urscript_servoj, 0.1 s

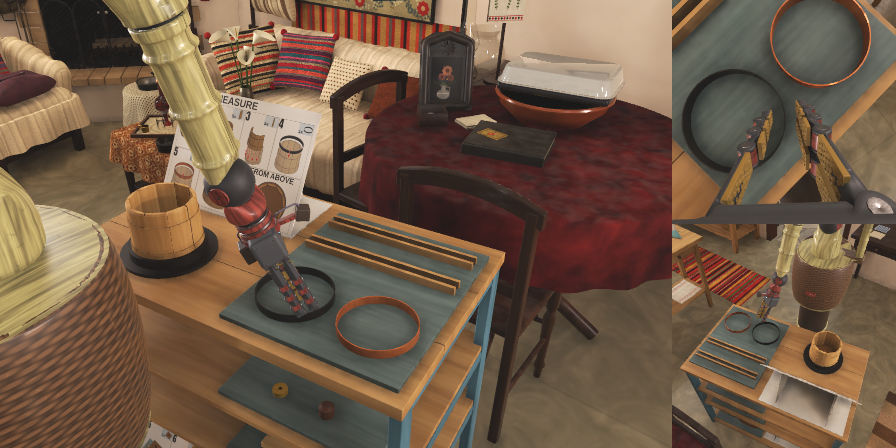R joints 22 -5 91 78 -123 10 -37, 448 -206 70, 28 -26 -92, -67 -74 0, 32. Torso joints 404. Base. Camera -274 -741 766, 72 46 -51, 53 -85 -1
servoj([0.3760, -0.0908, 1.5891, 1.3595, -2.1464, 0.1680, -0.6518])
rq_move(194)
set_torso([0.404])
set_base([0.000, 0.000, 0.0000])

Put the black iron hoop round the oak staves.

servoj([0.3768, -0.0515, 1.6365, 1.2869, -2.2086, 0.1757, -0.5894])
rq_move(225)
